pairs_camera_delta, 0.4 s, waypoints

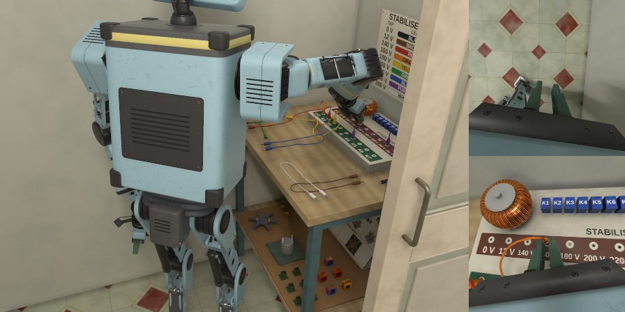R 501 -149 1771, 52 50 69, 56 41 -72, 10. L -390 367 1742, -23 87 44, -14 -48 87, 20. Base. Camera 1682, -2 -86 -52

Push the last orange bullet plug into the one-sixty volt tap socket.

R: position x=+0 y=+8 z=+6 rotation rx=+0.1 ry=+0.0 rz=-0.1 grip=-10 | L: position x=+0 y=+0 z=+0 | base forward=+0 left=+0 turn_left=+0.0
